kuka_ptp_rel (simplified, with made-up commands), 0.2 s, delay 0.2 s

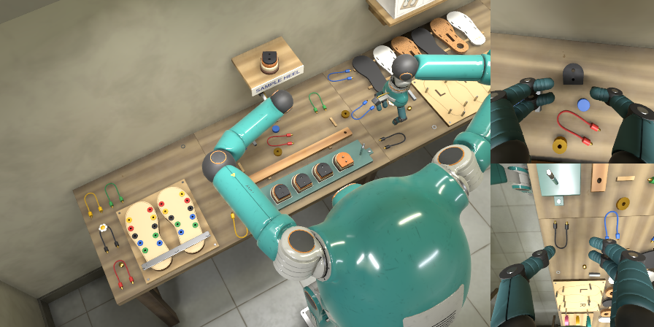R joints 75 91 -48 129 98 -90 57, 375 -297 144, 0 -2 -100, 100 2 0, 51, tips 0 -35 145, 12 33 147, -12 33 147. L joints 99 36 -79 85 -120 76 -12, 613 35 59, 44 4 -90, 5 -100 -2, 48, tips 0 33 131, 12 -32 130, -12 -32 130. Torso joints 436. Base. Camera -216 453 1475, 44 -17 -88, -46 -88 -6

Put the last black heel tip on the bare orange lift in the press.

R: GRIP(51.4)
L: PTP_REL {A1 -0.11, A2 -1.07, A3 -1.06, A4 -2.32, A5 -0.51, A6 -1.47, A7 -3.79}
L: GRIP(48.6)
